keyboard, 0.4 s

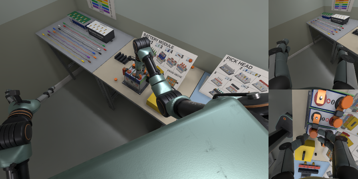R 37 633 496, 0 100 0, 40 0 92, 25, tips 0 -22 145, 12 20 146, -12 20 147. L -445 452 262, -40 37 84, 91 25 32, 126, tips 0 75 145, 12 -74 147, -12 -74 147. Base. Camera 801, 0 86 51, 100 0 0

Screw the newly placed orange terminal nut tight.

R> d1 q49
